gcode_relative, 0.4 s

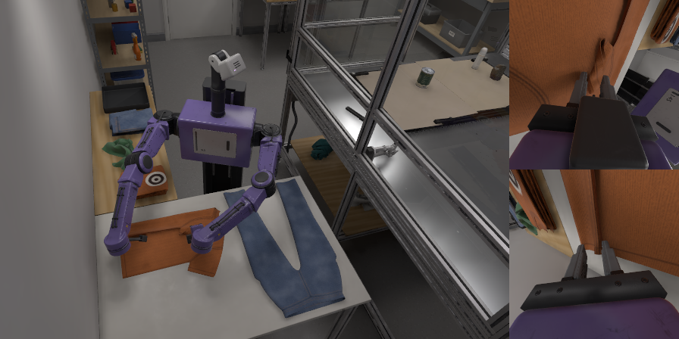R 554 -305 35, -63 -30 -72, 65 31 -70, 30. L 496 -10 35, -63 -30 -72, -65 -31 70, 27. Base. Camera 1378 251 1329, -71 -3 -70, -12 99 7

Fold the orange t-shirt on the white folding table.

T1 G91 G1 X30.8 Y15.5 Z17.2 A3.7 B-11.4 C0.4 S29.6
T2 G91 G1 X28.5 Y13.7 Z17.3 A5.0 B-11.0 C-0.5 S33.4
